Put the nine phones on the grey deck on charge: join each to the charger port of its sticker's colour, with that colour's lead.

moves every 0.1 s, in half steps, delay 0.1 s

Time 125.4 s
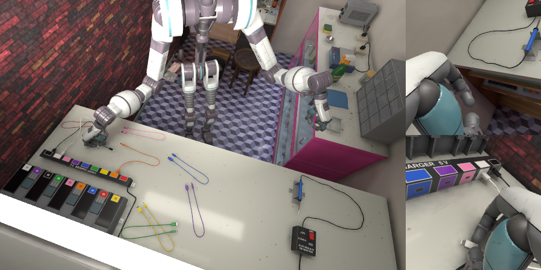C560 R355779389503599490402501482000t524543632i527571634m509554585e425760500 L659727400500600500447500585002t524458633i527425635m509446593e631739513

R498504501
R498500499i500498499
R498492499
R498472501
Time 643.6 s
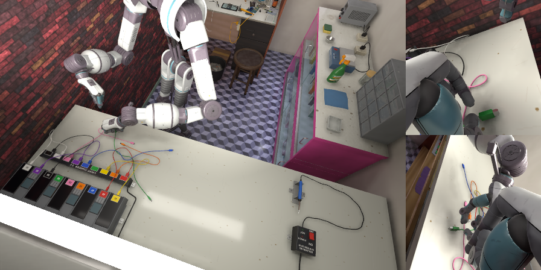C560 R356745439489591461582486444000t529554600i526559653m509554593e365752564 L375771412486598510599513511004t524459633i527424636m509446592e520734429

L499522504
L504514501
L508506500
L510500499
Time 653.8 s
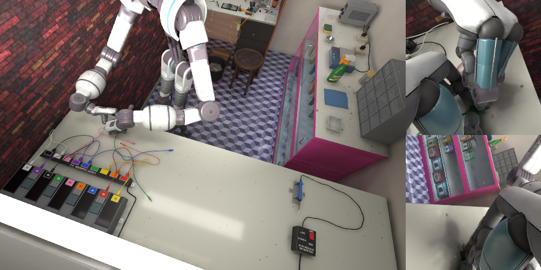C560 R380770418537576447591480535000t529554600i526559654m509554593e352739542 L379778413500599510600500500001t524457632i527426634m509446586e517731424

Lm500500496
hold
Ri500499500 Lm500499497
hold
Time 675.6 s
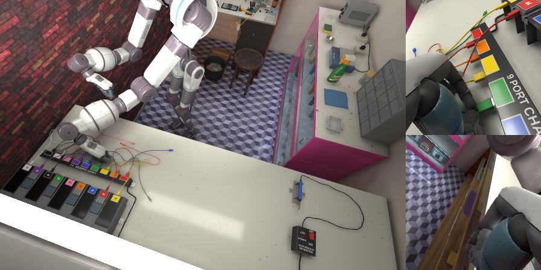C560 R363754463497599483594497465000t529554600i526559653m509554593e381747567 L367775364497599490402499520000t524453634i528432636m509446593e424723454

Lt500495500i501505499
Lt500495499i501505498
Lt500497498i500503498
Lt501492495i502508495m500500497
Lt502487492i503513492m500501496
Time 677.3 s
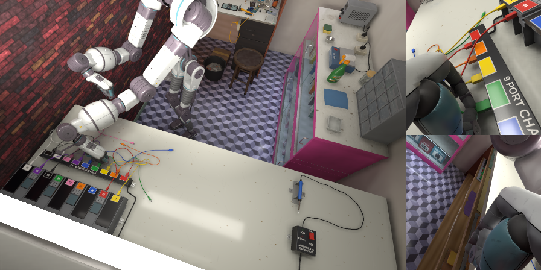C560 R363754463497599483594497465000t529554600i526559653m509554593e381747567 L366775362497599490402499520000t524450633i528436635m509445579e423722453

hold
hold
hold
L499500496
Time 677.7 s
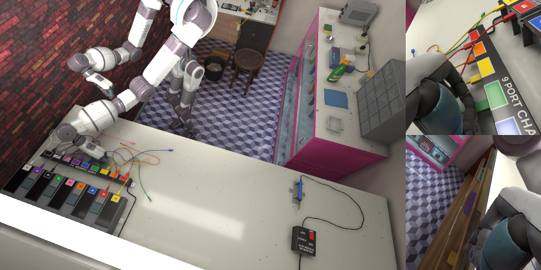C560 R363754463497598483594497465000t529554600i526559653m509554593e381747567 L366775362497599490402499520000t523450633i528435635m509444578e423721452

L499500502
L499502502t502492495i502507495m500501503
Lt501503499i500496498m500502509
Lt500511500i498488500m500501509
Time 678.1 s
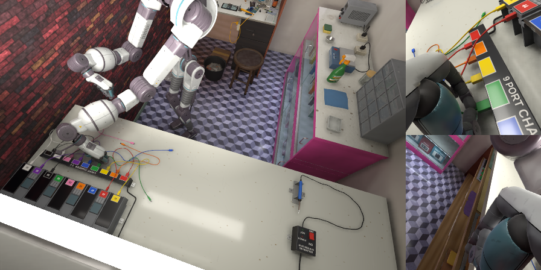C560 R363754463497599483594497465000t529554600i526559653m509554593e381747567 L366775363497599489402499520000t524450633i528435635m509445580e423722453

Lt500513501i498487500m500500508
Li498489501m500500507
Lt500504500i499496500
Li500500501
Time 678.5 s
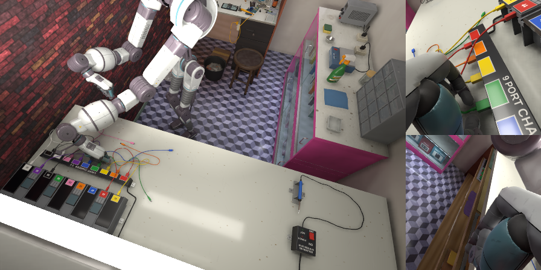C560 R363754463497599483594497465000t529554600i526559653m509554593e381747567 L366775363497599490402499520008t524462633i526420635m509446592e423722453

L500496500t500499500i500502500
L502476501i500501500
L506452505502502499500
L514430504502516499500
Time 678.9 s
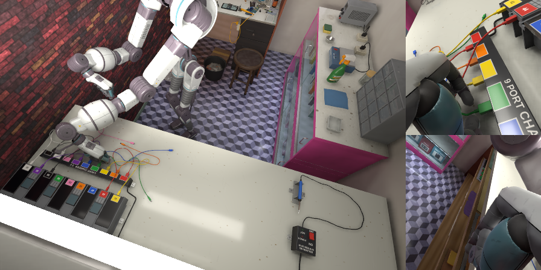C560 R363754463497599483594497465000t529554600i526559653m509554593e381747567 L366771363497599490402499521007t524461633i526422636m509446593e423722453

L528420502501532498500t500499500i500502500
L550418499503552497500t501500500i500501500
L566418498507568496500t501497498i501504498m500500498
L583422498506584494500t500498500i500502500m500499500
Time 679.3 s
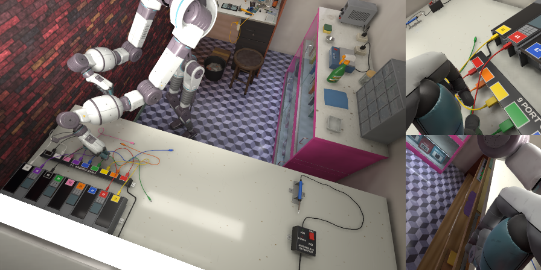C560 R363754463497599483594496465000t529554600i526559653m509554593e381747567 L374754363496600493412499548006t524461633i526423635m509446593e431730455

L591426497506594494500t500498499i500503499
L596430500504592493500t500494498i501506498m500500497
L594430499504584493500t500499501i500500501m500500501
L582438500503568495500t500501501m500500501
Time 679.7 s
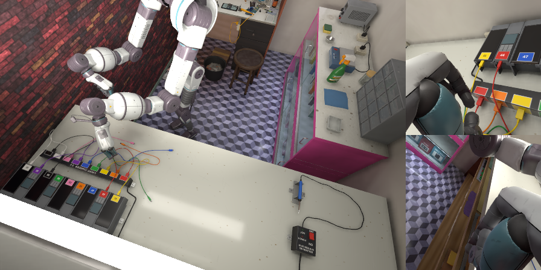C560 R363754463497599483594496465000t529554600i526559653m509554593e381747567 L393739363498600498460501592000t524456631i527428634m509445591e457743451

L568448498501550498500e582506467
L552464499501530498500i500499500e557500474
L539474498501514498500
L520484498502506499500
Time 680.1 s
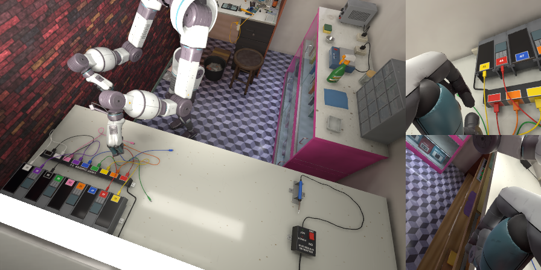C560 R363754463497599483594497465000t529554600i526559653m509554593e381747567 L407729363500600499491501600003t524458633i527425636m509445593e475746444

L506494500
L500500500
hold
hold
B500502502
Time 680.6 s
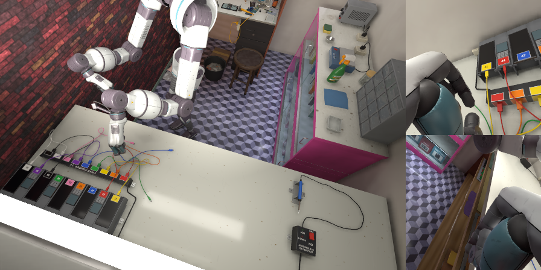C560 R363754463497599483594497465000t529554600i526559653m509554593e381747567 L409727363500600500493500600003t524459633i527425635m509445593e477745443

B499505508
B499509515
B499513522
B498517529
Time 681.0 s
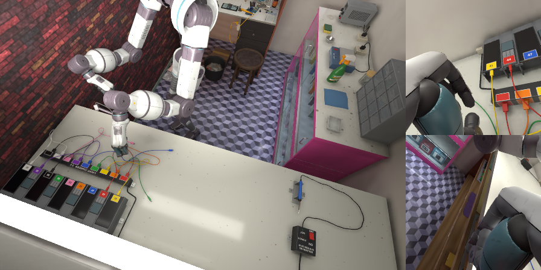C560 R366754460498598483594496467000t529554600i526559653m509554593e382747564 L414727361500600500490500600003t524459633i527425635m509445593e481745442

B498521536
B498524541
B497527546
B496530551
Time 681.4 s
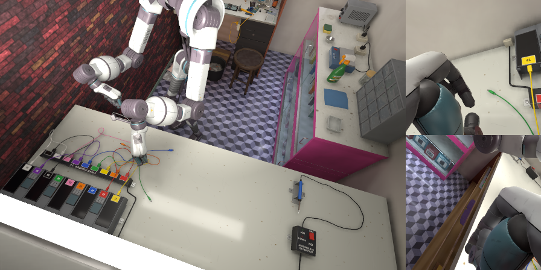C560 R381754443500599483597496477000t529554600i526559653m509554593e387747548 L439727349500600500480500598003t524459633i527425635m509445593e497745437

B496532555
B496534559
B495536562
B495537564
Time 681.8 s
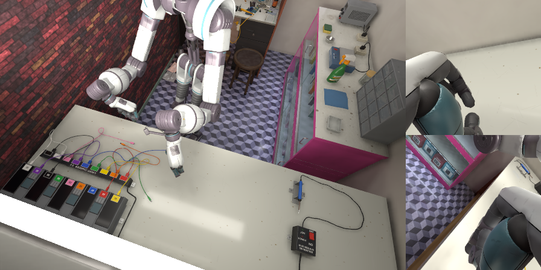C560 R409754419502599483600497493000t529554600i526559653m509554593e398747525 L482727337500600500465500594003t524459633i527425635m509445593e525745433

B495538565
B495539565
B495539565
B495538565
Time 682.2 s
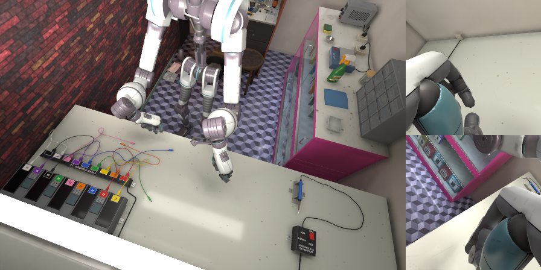C560 R447754398505599484599497512000t529554600i526559653m509554593e415747499 L534727331500600500447500585003t524459633i527425635m509445593e558745434

B495536563
B495535561
B496534558
B497532554
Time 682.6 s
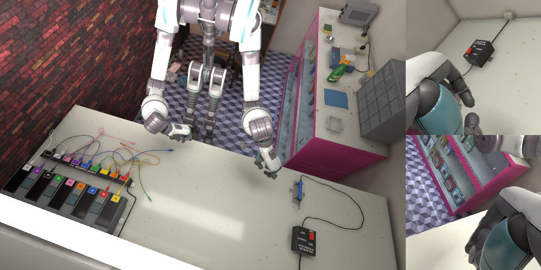C560 R488754385508599485595497531000t529554600i526559653m509554593e437747478 L586728336500600500432500573003t524459633i527425635m509445593e589745441

B497529549
B497526545
B497523539
B498519533
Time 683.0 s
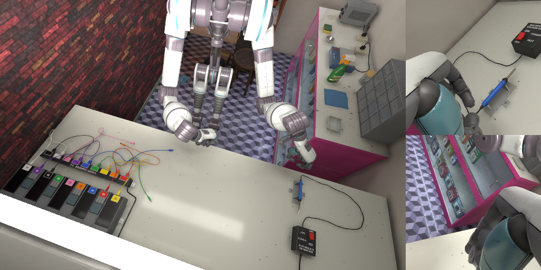C560 R521754380510599487589497545000t529554600i526559653m509554593e457747465 L626728346500600500422500562003t524459633i527425635m509445593e613745451

B498515527
B499512521
B500508513
B500504506
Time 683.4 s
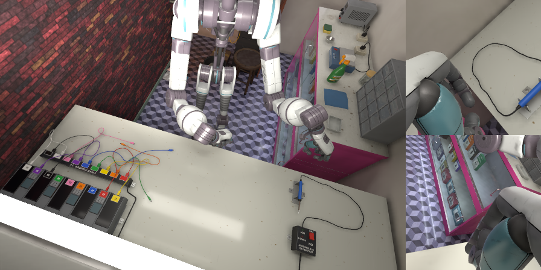C560 R540754380511599488585497552000t529554600i526559653m509554593e469747458 L647727355500600500417500555003t524459633i527425635m509445593e625745458

hold
hold
hold
hold
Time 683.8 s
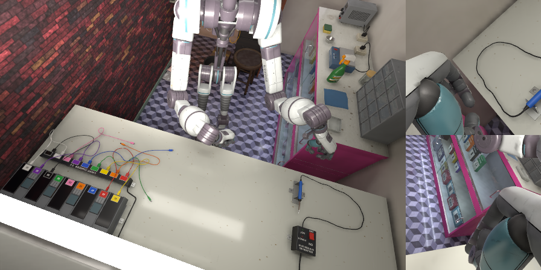C560 R542754380512599488585497553000t529554600i526559653m509554593e470747458 L649727356500600500416500554003t524459633i527425635m509445593e627745459

hold
Rt500501500i499501500
Rt500501511i498514504
Rt497486540i497533506
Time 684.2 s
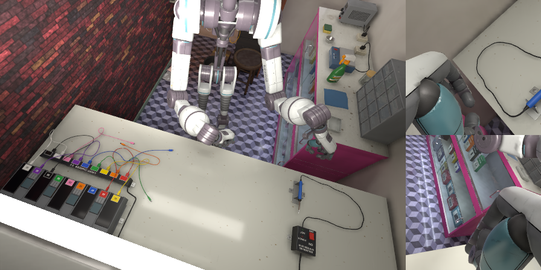C560 R542754380512599488585497553000t529555600i526559653m509554593e470747458 L650727356500600500416500554003t524459633i527425635m509445593e627745459

Rt493454552i496555501
Rt493434536i498553496
Rt496447512
Rt499475499i500520495
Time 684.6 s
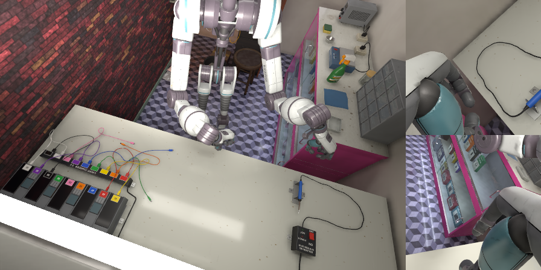C560 R542754380512599488585497553047t523514653i522609658m509554593e470747458 L649727356500600500416500554003t524459633i527425635m509445593e627745459

Rt500492499
Rt500496499
R498500501t499504501i499498501
R482500501500508500500t499510501i499494500e465496502
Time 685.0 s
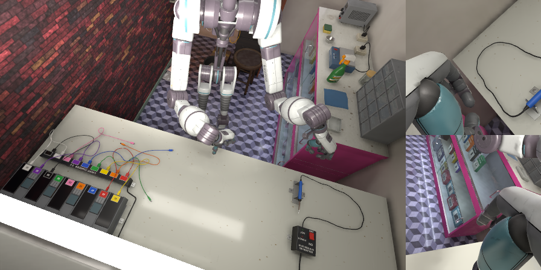C560 R542754380512599488585497553083t522487652i522626654m509554593e470747458 L649727356500600500416500554003t524459633i527425635m509445593e627745459

R456502501502518501500t500513501i500491500e423490507
R421504503503536503500t500510500i500491500e382484524
R397504504505556503500t500508500i500491500e370488548
R385506506509574501500t500509500i500490500e394504578
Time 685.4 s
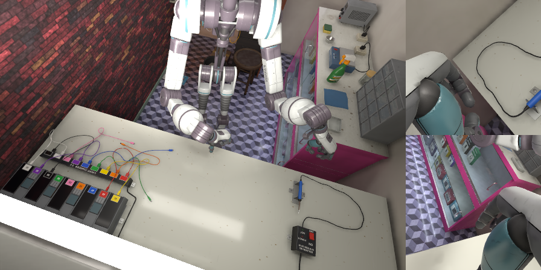C560 R534754380508599487591498541064t521500654i521616654m509554593e456745460 L650728356500600500416500554003t524459633i527425635m509445593e627745459

R385506506511588501500t500509499i500489497e431522596
R390504504510594499500t501510495i501489491e456528603
R392506504510596499500t501510489i502490486e474528600
R394504501510596499500t502510484i503491484e491526595
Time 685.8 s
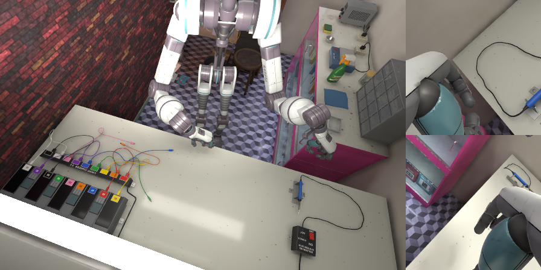C560 R509756381501600493598497480045t522512652i522601651m509554593e439748478 L649727356500600500416500554003t524459633i527425635m509445593e627745459

R394506501510596497500t502507486i502492490e506528588
R392508502507598496500t501507491i501491496e519528584
R389516505506598494500t500508495i501490499e532530578
R386514503505590494500t500510498i501495500e539526565
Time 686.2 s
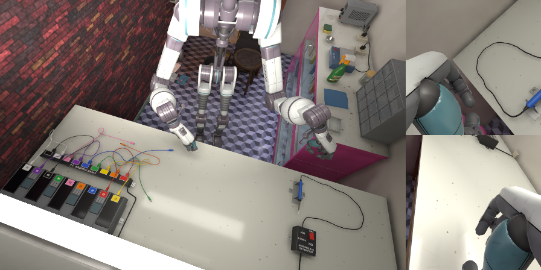C560 R486757382502600501560499420027t524524635i525589636m509554593e440754497 L649728356500600500416500554003t524459633i527425635m509445593e627745459

R389522505503582495500i501495500
R401528503501566496500t500503500i500496500
R420534504501548498500i500497500
R444534502500530500500t500501500
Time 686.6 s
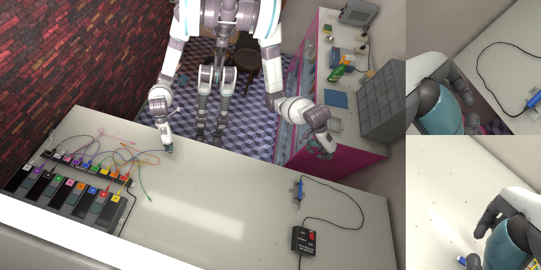C560 R463762383510600501505500400014t524533633i526581635m509554593e447758509 L649727356500600500416500554003t524459633i527425635m509445593e627745459

R465530500501516502500t500503500i500499500
R482522501501506502500t500504500i500498500
R494508500t500504500
Rt500501499i500498499
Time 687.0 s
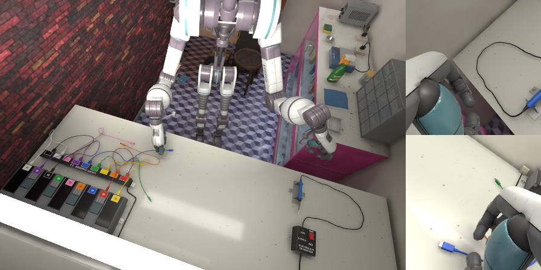C560 R454768383511599500490501401011t524535633i526579635m509554593e449759513 L649727356500600500416500554003t524459633i527425635m509445593e627745459

Rt500499500i500499500
Rt500502500
Rt501503499i501497499m500500499
Rt501500500i500501500m499500500
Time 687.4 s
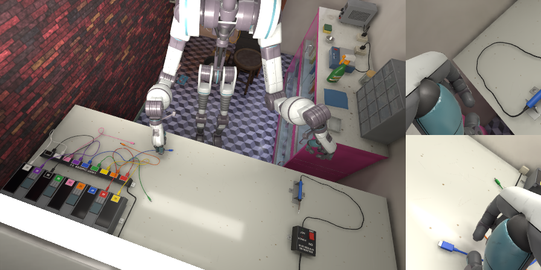C560 R454768383510599500490501401008t524537633i526578635m509554593e449759513 L649727356500600500416500554003t524459633i527425635m509445593e627745459

Rt500501500i500501500m500500501
Rm500500501
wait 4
R499498498
hold
hold
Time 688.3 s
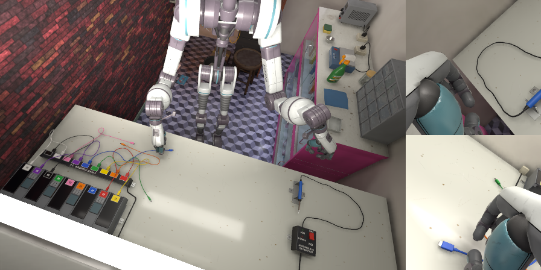C560 R454768383510599500490501401007t524539633i526578635m509554593e449759513 L649727356500600500416500554003t524459633i527425635m509445593e627745459

hold
R511508501496502499500
R523516501494502500500
R532524501492500500500
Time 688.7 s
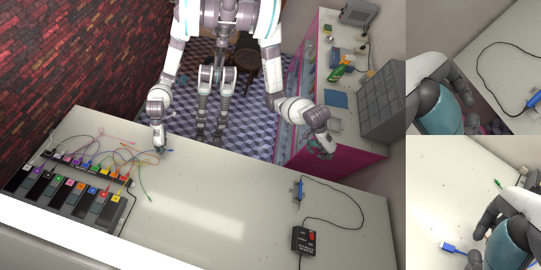C560 R455769383510599498489499401007t524539633i526578635m509554593e450760514 L649727356500600500416500554003t524459633i527425635m509445593e627745459

R529528499490500501500
R521530500492502500500
R513528500496502499500
R506520500
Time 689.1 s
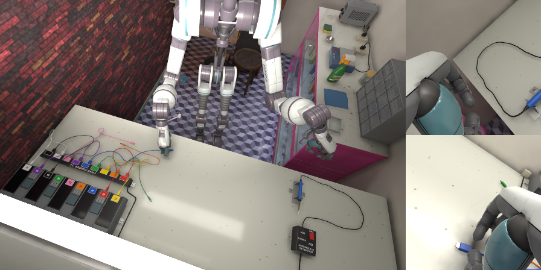C560 R460775382510599492488494401007t524539633i526578635m509554593e456761519 L649727356500600500416500554003t524459633i527425635m509445593e627745459

R502514499
R500508506
R502504512
R500502513
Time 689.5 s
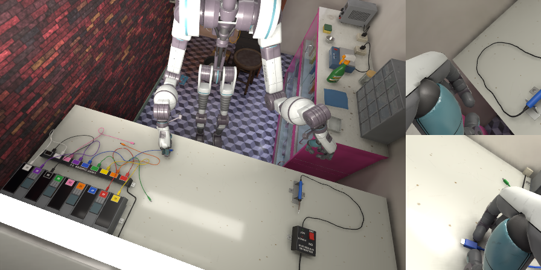C560 R461777383510599492488493401007t524539633i526578635m509554593e457761521 L649727356500600500416500554003t524459633i527425635m509445593e627745459

R499502511
R499504504
R501506498
R501506496
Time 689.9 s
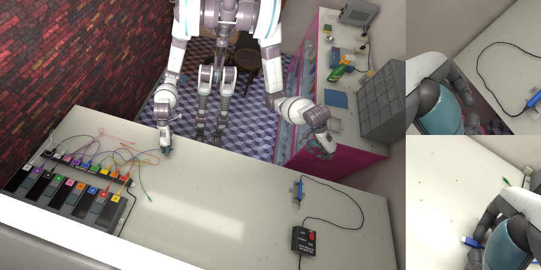C560 R461778385510599492488493401006t524539633i526578635m509554593e457761523 L649727356500600500416500554003t524459633i527425635m509445593e627745459

Rt500500501
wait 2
Rt500503501i500497500
Rt500504501i500495501
Ri500495500
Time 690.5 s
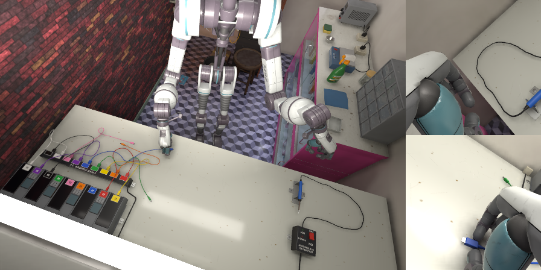C560 R461778385510599492488493401006t524539633i526577635m509554593e457761523 L649727356500600500416500554003t524459633i527425635m509445593e627745459

Rt500503501i500495500
Ri501495500
Rt500503500i500495500
Rt500500499i500498499
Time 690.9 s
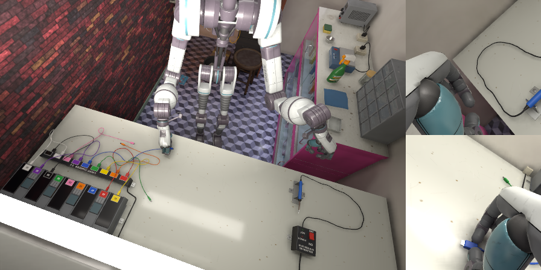C560 R461778385510599492488493401000t524542633i527571636m509554593e457761523 L649727356500600500416500554003t524459633i527425635m509445593e627745459

Rt501505497i501495496m500500497
Rt502509496i502491494m500499496
Rt502510496i502490494m500499496
R499502498t501511496i502489494m500500496
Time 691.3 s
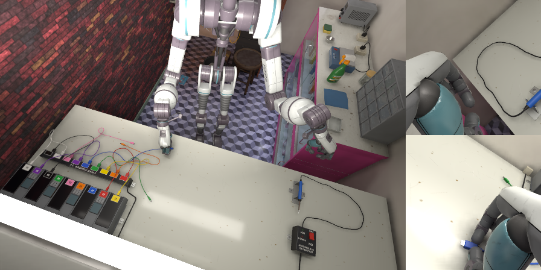C560 R461778385510599492488493401000t524543632i527570635m509554591e457761523 L649727356500600500416500554003t524459633i527425635m509445593e627745459

Rm500500496
R499498498m500500496
R499492498t502511496m500500496
R500478500
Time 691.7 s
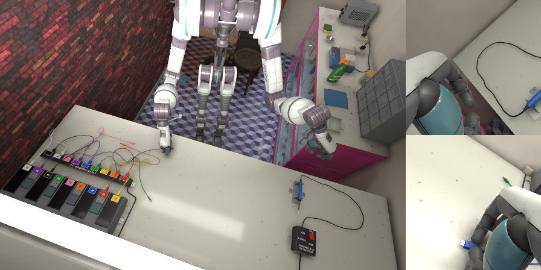C560 R461778384510599492488493401000t524543632i527570635m509554586e457761523 L649727356500600500416500554003t524459633i527425635m509445593e627745459

R500458500m500500496
R500460500e499500484
R500480500m500501497
hold
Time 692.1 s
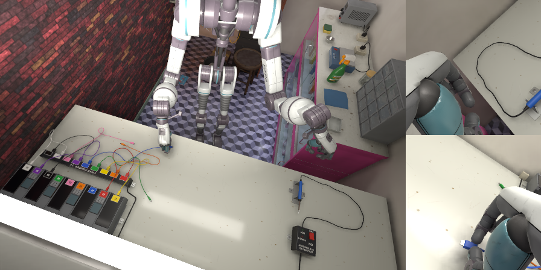C560 R461770384510599492488493401000t524543633i527570636m509554581e457761520 L649727356500600500416500554003t524459633i527425635m509445593e627745459

R500500500
Rm500501499
R493490496500502500500
R478474488500504500500
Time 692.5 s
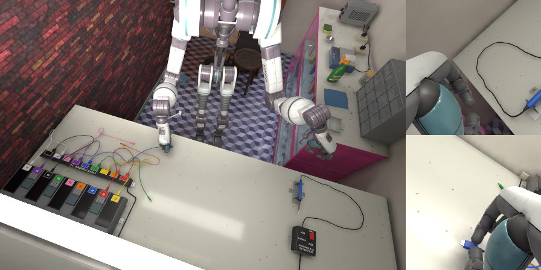C560 R460770384510599492488493401000t524543633i527570636m509556579e457761520 L649727356500600500416500554003t524459633i527425635m509445593e627745459

R453458477500516500500
R428448463502532499500
R411446454502546499500
R401450449502558499500e498492417
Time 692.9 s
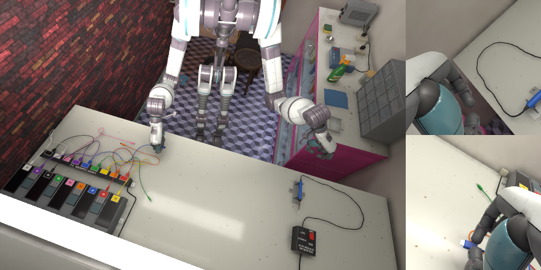C560 R449761378509599491472494404000t524543633i527570636m509556579e456761512 L649727356500600500416500554003t524459633i527425635m509445593e627745459

R396456448502570499500e485484417
R392462447501578502500e499482406
R388468449501582502500e507478400
R389484450502584501500e490470400
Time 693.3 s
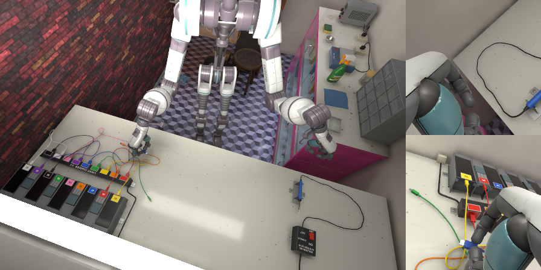C560 R426752367506599488428496431000t524543633i527570636m509556579e455758493 L649727356500600500416500554003t524459633i527425635m509445593e627745459

R385494452501586502500e484462400
R382506455501586502500e496458399
R383516454501580502500e501450395
R388522449501574502500e496440392
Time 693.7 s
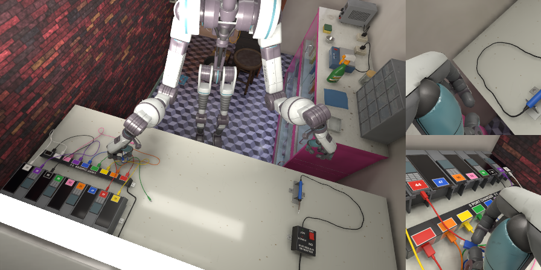C560 R401752357500599488401498486000t524543633i527570636m509556579e454750471 L649727356500600500416500554003t524459633i527425635m509445593e627745459

R400530439501566502500
R418536425501556502500
R440534420499542504500
R461528426499526504500e497420415
